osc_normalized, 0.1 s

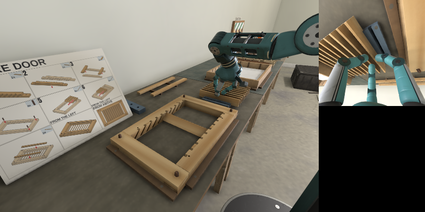R 307 -323 58, 10 -35 -93, 100 4 9, 21, tips 0 -19 153, 16 9 152, -16 9 152. Base. Camera 475 393 357, 15 -86 -48, -99 -16 -2

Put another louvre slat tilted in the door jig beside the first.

[0.000, 0.000, -0.031, 0.000, 0.000, 0.000, 0.76, 0.000, 0.018, 0.000, -0.012, -0.004, -0.001, 0.010, -0.009, 0.000, 0.000, 0.000, 0.000]
